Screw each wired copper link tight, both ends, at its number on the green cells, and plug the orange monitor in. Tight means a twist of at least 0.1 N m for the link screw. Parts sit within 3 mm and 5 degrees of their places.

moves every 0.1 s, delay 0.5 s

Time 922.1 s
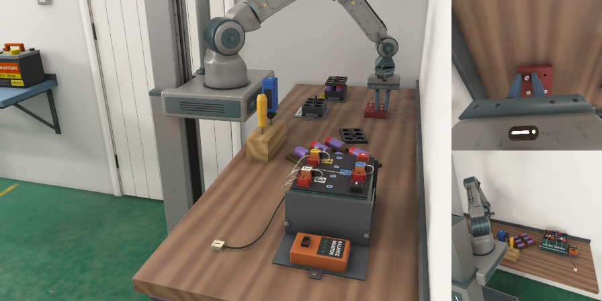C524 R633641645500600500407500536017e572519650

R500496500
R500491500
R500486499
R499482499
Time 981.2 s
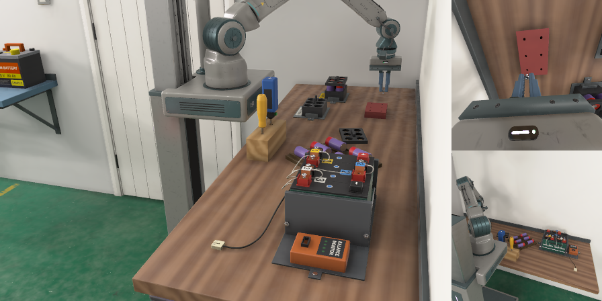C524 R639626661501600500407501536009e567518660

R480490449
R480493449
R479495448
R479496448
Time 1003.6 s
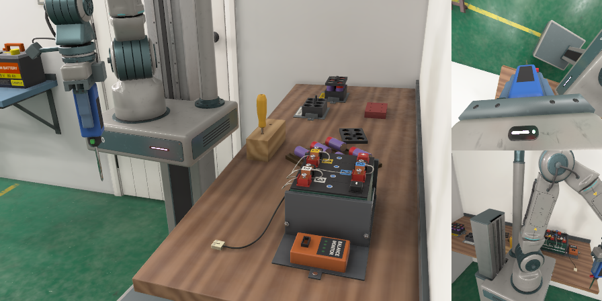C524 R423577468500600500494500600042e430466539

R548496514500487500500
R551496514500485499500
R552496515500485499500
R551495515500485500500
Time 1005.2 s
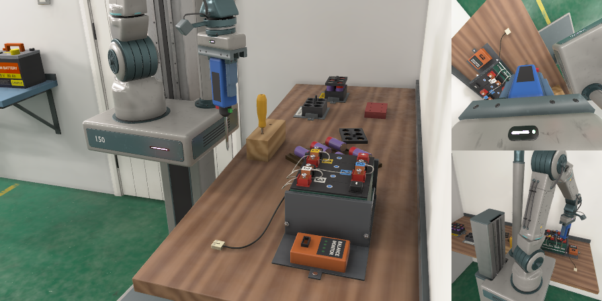C524 R495571489500600500434500575042e440466541

R550496514500486500500e531512490
R546497514500490500500
R541499513500493499500
R531503509
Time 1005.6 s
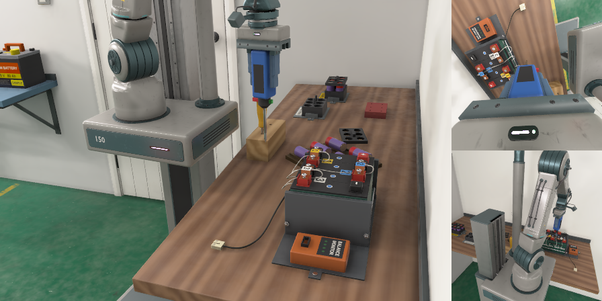C524 R518569496499600500418500557042e450469534

R522506506
R512506503
R504505501
R500504500
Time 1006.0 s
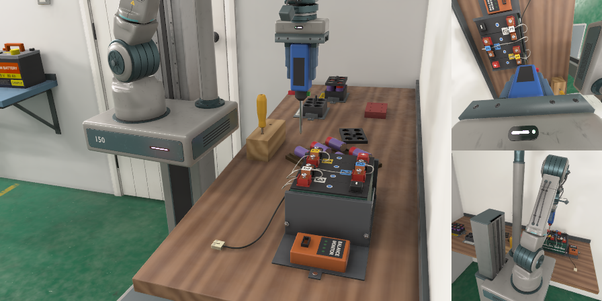C524 R539569502499600500409499540042e463474529

R499502500
hold
hold
hold
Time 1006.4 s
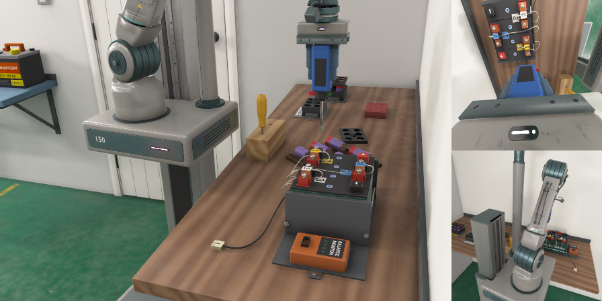C524 R550571505500600500407500538042e471478527

hold
R500499501
hold
hold
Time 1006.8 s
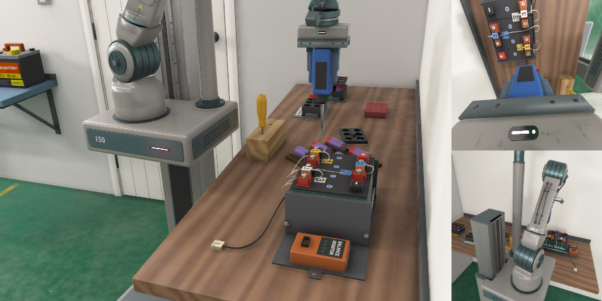C524 R550572505500600500407500538042e471478526

hold
R497501497
R495502495
R493503493500501500500
R492504492500502501500
R494507494500502501500
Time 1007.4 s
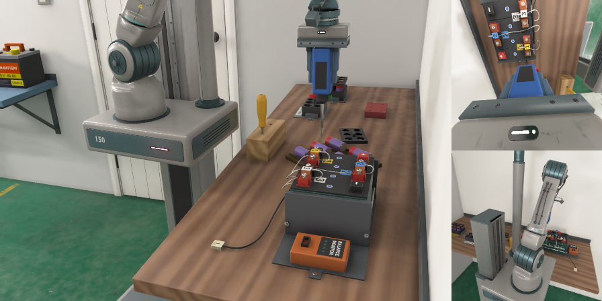C524 R550572505500600500407500538042e471478526

R496508497500502500500
R498507499
R499505500
R500505500
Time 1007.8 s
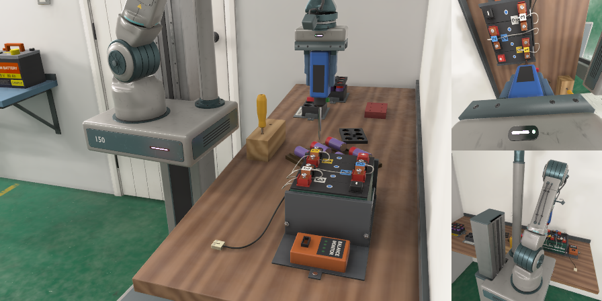C524 R548574503500600500408500539042e471478526

R500505500
R500505501
R500507501
R500507500
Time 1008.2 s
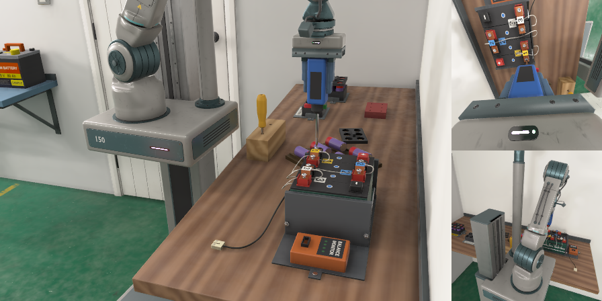C524 R546578502500600500409500541042e471479525

R500508500
hold
hold
hold
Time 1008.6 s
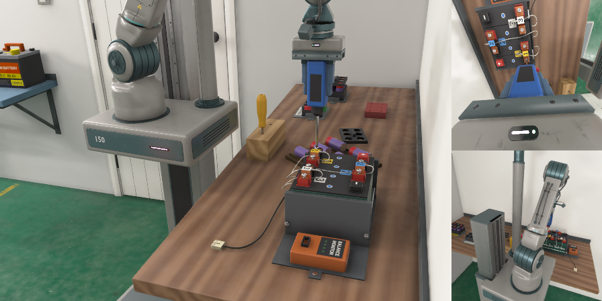C524 R547579502500600500409500541042e472479525

R500508501
hold
R500508500
R500508500
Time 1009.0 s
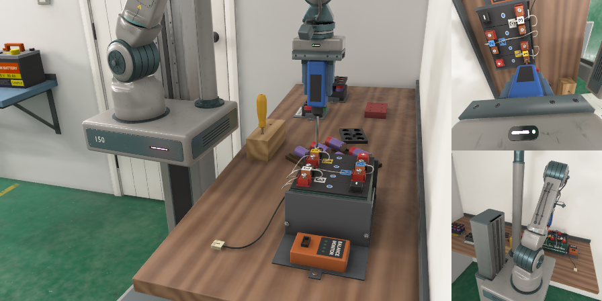C524 R547579502500600500409500541042e472479525

hold
R500508501
R500508501
hold
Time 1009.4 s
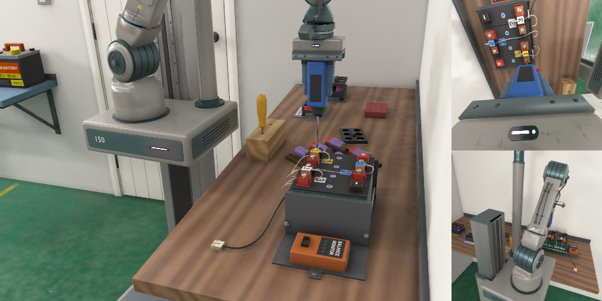C524 R547579502500600499409500541042e472479525

R500508500
R500508500
hold
R500508500
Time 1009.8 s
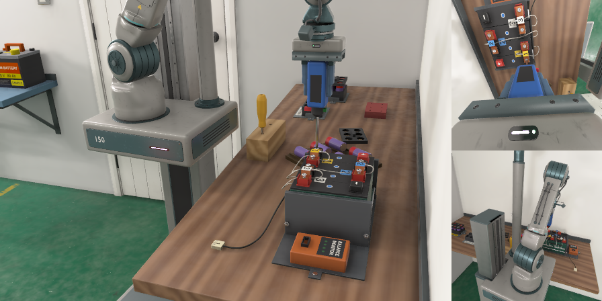C524 R547579502500600499409500541042e472479525

R500508501
hold
hold
R500508500
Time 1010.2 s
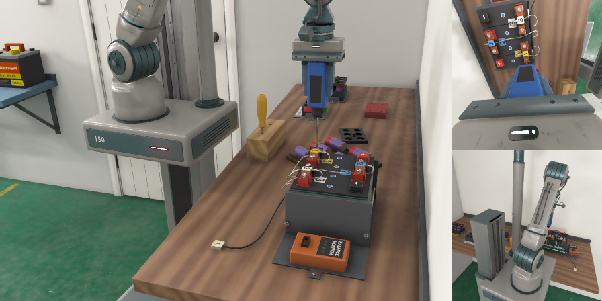C524 R547579502500600500409500541042e472479524

hold
hold
hold
hold
